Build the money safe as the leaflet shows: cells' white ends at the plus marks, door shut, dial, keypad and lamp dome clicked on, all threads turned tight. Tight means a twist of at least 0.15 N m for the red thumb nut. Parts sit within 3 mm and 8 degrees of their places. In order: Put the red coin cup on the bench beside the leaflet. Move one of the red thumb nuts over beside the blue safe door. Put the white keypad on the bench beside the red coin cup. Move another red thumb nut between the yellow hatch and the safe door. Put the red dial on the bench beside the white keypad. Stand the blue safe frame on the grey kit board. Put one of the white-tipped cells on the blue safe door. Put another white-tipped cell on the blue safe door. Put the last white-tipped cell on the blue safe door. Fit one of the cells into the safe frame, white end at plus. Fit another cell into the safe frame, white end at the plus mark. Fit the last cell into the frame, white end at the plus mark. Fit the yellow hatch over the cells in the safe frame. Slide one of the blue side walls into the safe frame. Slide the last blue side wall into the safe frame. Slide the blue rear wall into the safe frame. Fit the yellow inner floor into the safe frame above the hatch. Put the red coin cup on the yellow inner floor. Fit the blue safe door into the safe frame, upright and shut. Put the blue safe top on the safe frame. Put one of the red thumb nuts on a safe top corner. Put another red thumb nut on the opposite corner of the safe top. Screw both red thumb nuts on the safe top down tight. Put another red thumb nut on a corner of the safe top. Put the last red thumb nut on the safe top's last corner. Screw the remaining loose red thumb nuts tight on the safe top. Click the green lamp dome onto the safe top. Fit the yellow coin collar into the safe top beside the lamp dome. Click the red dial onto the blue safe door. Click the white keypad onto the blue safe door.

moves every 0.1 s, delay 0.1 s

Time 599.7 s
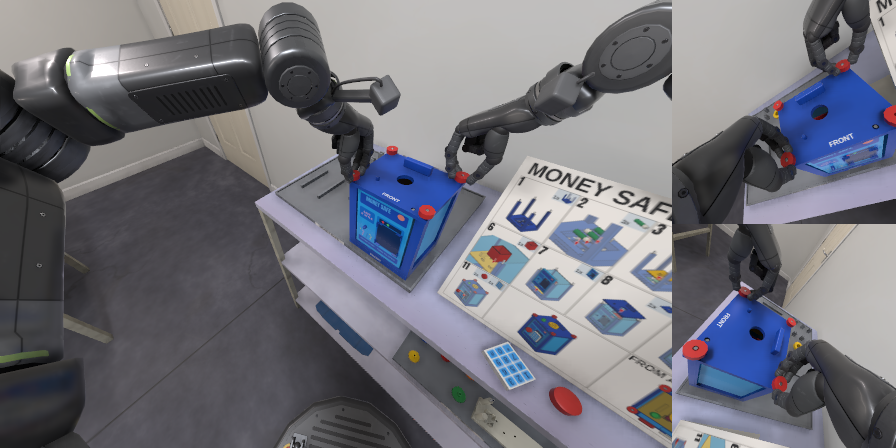C546 R557563339501600499442501581016t515530624i524561626m506561625r490540563l479539557e617527259 L507563344501600499443500418016t516469624i524439625m506438626r490460563l479461557e415522307 E512538

Rr500500497l500500498 L499500499r500500497l500500498
R499500499500501499500m500490496r500500497l500500498 L499500499500501500500
R499500499500502499500 L499500499500503500500t501477492r500500497l500500498
R499500499500508500500r499501497l500501498 L499500499500508500500e497503500
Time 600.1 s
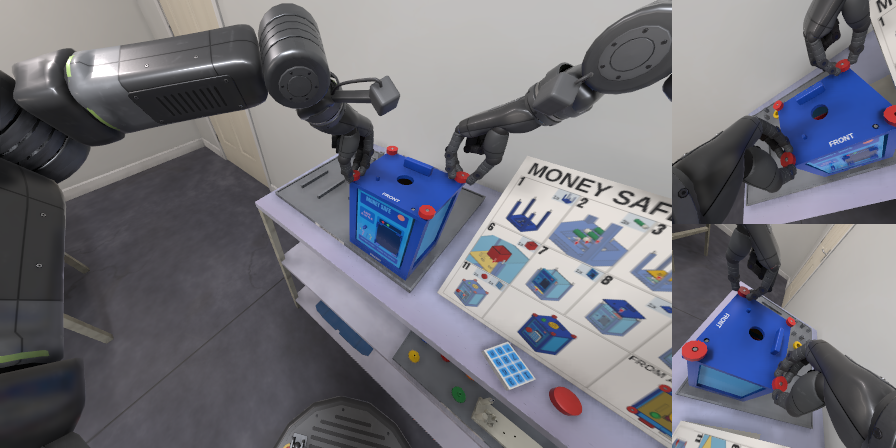C546 R557563339501600499443501582015t515531624i525560625m505561624r491540560l479540554e617527259 L507563344501600499443500418015t516469624i524439625m506438626r490460560l479460555e415523307 E512538

R499500499500514500500 L499500499500514500500l500499498
R499500499501519500500t504526490i497486495m500489495l500501498 L499500499500519500500t501474490i497512496m499515493r499499498l500499498
R499500500501520499500t505524491i497487495r500501499 L499500499500520499500t501471488i497513495m499517492
R500500500500520500500l500501499 L499500499500520499500t502468486i497515494m499518491r500499499l500499499
